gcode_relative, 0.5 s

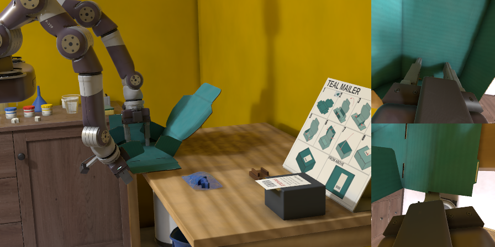R 409 -176 746, 45 46 -77, 28 -89 -37, 0. L 490 62 797, 0 -16 -99, -100 -2 0, 57. Base. Camera 133 -2035 1322, 24 95 -21, 97 -25 -4

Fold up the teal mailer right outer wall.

T1 G91 G1 X-0.1 Y3.6 Z21.5 A0.0 B0.0 C0.0 S0.4
